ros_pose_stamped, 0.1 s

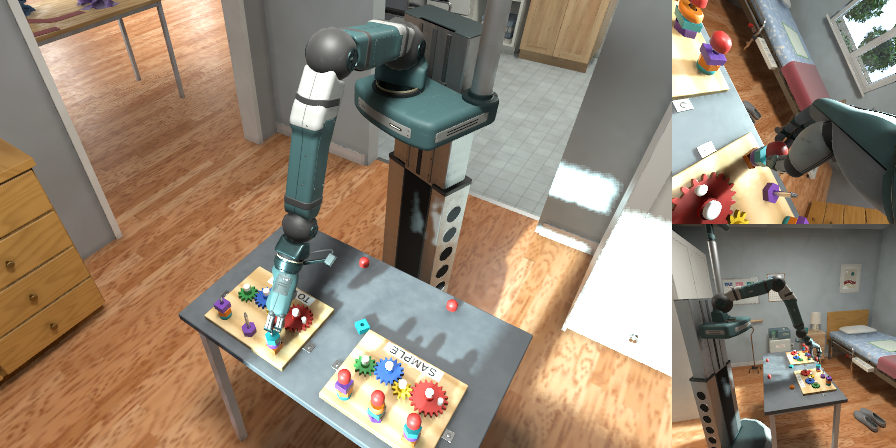R 598 243 126, 12 -16 -98, 78 63 0, 22, tips 16 25 124, 21 62 125, 3 61 126. Base. Camera 852 863 1020, -42 -61 -67, -82 57 -2
pose: {position: {x: 0.5975, y: 0.2428, z: 0.1258}, orientation: {x: 0.429, y: 0.898, z: -0.044, w: 0.090}}
gripper: {position: 0.0219}
thumb: {thumb_x: 0.0156, thumb_y: 0.0247, thumb_z: 0.1244}
index: {index_x: 0.0208, index_y: 0.0620, index_z: 0.1253}
middle: {middle_x: 0.0034, middle_y: 0.0613, middle_z: 0.1260}
base: {forward: 0.0000, left: 0.0000, turn_left: 0.000}

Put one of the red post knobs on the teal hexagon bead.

pose: {position: {x: 0.6128, y: 0.2351, z: 0.1240}, orientation: {x: 0.438, y: 0.893, z: -0.045, w: 0.090}}
gripper: {position: 0.0070}
thumb: {thumb_x: 0.0157, thumb_y: 0.0360, thumb_z: 0.1216}
index: {index_x: 0.0207, index_y: 0.0569, index_z: 0.1239}
middle: {middle_x: 0.0039, middle_y: 0.0559, middle_z: 0.1239}
